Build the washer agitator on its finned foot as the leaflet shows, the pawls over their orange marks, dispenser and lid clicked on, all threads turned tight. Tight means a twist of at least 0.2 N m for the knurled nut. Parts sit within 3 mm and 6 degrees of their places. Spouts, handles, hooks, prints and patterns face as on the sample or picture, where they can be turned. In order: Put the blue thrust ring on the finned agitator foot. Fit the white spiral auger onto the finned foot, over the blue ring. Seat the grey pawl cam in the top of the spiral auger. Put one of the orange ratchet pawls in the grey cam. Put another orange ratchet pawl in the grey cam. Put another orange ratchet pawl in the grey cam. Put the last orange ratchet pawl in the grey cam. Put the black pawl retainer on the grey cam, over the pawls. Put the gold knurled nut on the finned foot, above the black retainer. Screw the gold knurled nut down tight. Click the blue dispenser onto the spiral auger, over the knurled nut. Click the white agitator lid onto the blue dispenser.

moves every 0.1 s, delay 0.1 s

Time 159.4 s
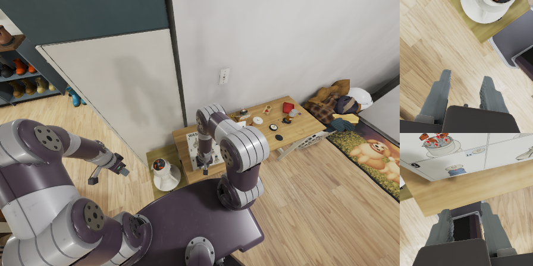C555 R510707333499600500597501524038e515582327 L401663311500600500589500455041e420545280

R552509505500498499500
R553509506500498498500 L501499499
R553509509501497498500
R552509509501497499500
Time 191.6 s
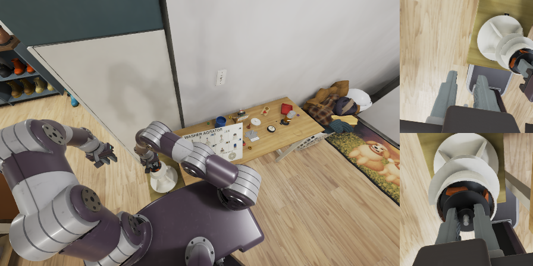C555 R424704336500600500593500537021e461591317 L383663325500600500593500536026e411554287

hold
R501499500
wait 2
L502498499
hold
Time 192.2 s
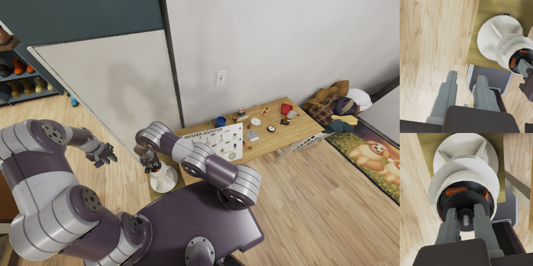C555 R424704336500600500593500537021e461591317 L383663325500600500593500536026e411554287

hold
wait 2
R501499499500500500511
hold
hold
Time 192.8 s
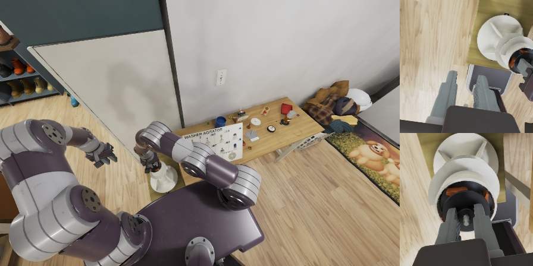C555 R424704336500600500593500537032e461591317 L383663325500600499593500536026e411554287

hold
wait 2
R502498500
R502493500
R504487500501500500500
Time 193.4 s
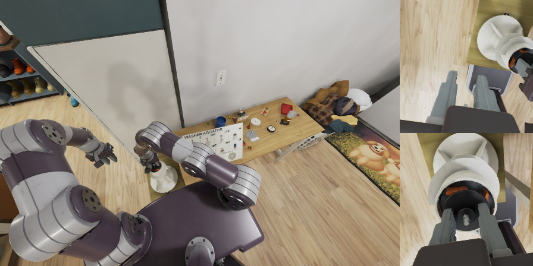C555 R424704336500600500593500537032e461590317 L383663325500600499593500536026e411554287

R509481499
R517479498
R531484499500499500500
R537490500500498500500
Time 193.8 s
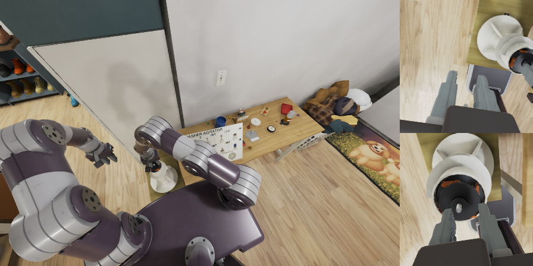C555 R430696335500600501593500537032e465580317 L383663325501600499593500536026e411554287

R525496500
R509498500
hold
R500499499
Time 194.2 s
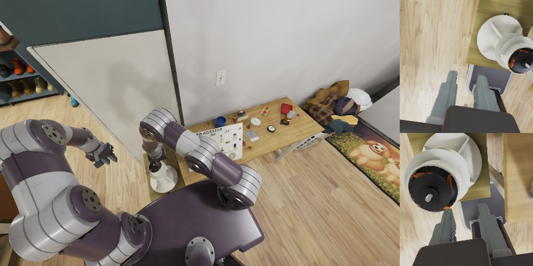C555 R438694335500600501592500538032e466576318 L383662325500600499593500536026e411554287

hold
hold
hold
hold
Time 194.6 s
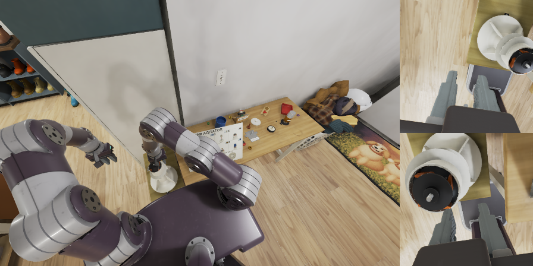C555 R438694335500600501592500538032e466576318 L383663325500600500593500536026e411554287

R504499499500500500513
R522497500
R543495501500498500500
R553494501
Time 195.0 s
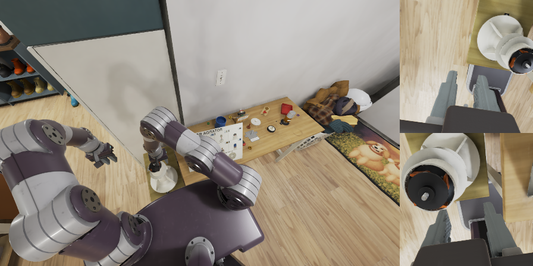C555 R445694335500600501592500539045e470572320 L383663325501600499593500536026e412554287

R555494502500498500500
R555495503500498500500
R554496504500498499500
R554497505500498499500
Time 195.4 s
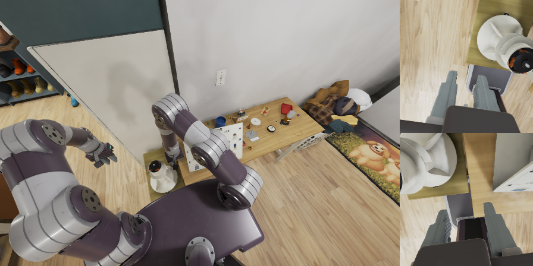C555 R468692336499600501591501542045e480566328 L383662325500600499593500536026e411554287

R555499506500498499500
R554499508500498499500
R554499510500497499500
R555499510
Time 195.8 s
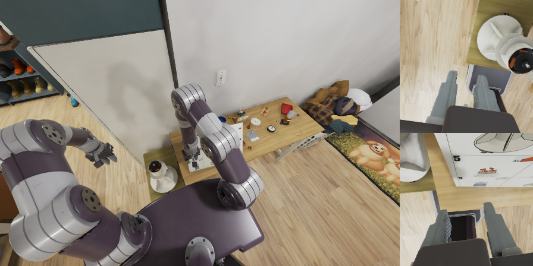C555 R491691339499600500589500545045e496565338 L383663325501600500593500536026e411554287

R555500510500498499500
R554500512501498499500
R553500513501498499500
R552499514500498499500
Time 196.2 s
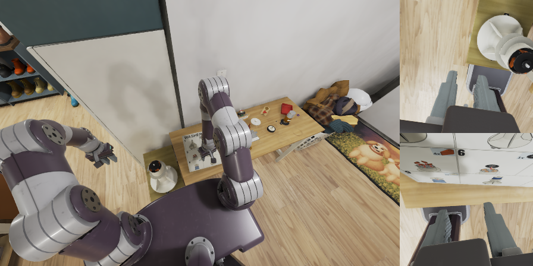C555 R515691344499600500588501548045e518565346 L383662325500600499593500536026e411554287

R552499515500498499500
R552500516501498499500
R552500517501498499500
R551499518500497499500
